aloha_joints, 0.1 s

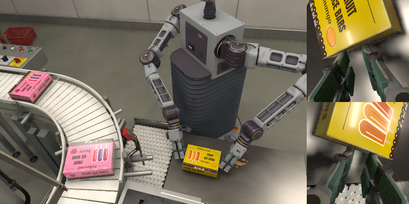R joints 64 -13 -93 66 -122 43 -54, 467 387 735, 17 62 -77, 59 56 58, 24. L joints 87 134 -126 130 -126 21 -43, 309 560 733, 64 5 -76, -61 -57 -55, 24. Torso joints 253. Camera 829 1020 1904, -26 -65 -72, -88 47 -10
[1.523, 2.334, -2.192, 2.265, -2.203, 0.365, -0.749, 0.21, 1.117, -0.231, -1.630, 1.156, -2.122, 0.750, -0.945, 0.21, 0.253]

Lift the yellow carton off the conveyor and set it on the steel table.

[1.564, 2.312, -2.250, 2.240, -2.237, 0.347, -0.733, 0.22, 1.079, -0.249, -1.628, 1.123, -2.127, 0.722, -0.974, 0.21, 0.254]
